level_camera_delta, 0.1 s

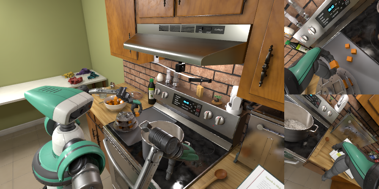R 124 500 429, 0 100 0, 82 0 57, 96, tips 15 -12 123, 21 106 124, 4 106 125, -13 107 122, -28 104 102. L -59 648 1062, 1 100 0, -84 1 -54, 21, tips 15 -28 124, 23 -63 125, 6 -64 125, -10 -41 59, -21 -40 54. Base. Camera 784, -1 42 91, 100 3 0

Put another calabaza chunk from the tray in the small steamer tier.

R500500500500500500500 L450500494500495501485t501485496i499509498m500508497r500499498l500499498
